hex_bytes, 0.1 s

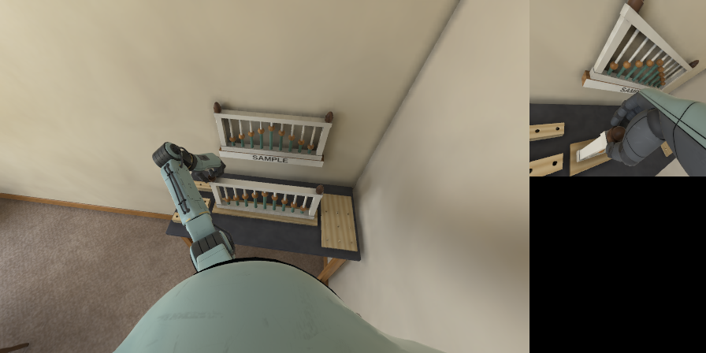R -228 744 571, 0 100 0, 75 0 66, 33, tips 19 30 149, 31 82 150, 8 82 150, -13 50 71. Base. Head -9 53. Camera 1803, 0 79 61, 100 0 0

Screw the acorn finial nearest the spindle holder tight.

800800800808807623B658008008008008008008008008008007FA81F800800800800800
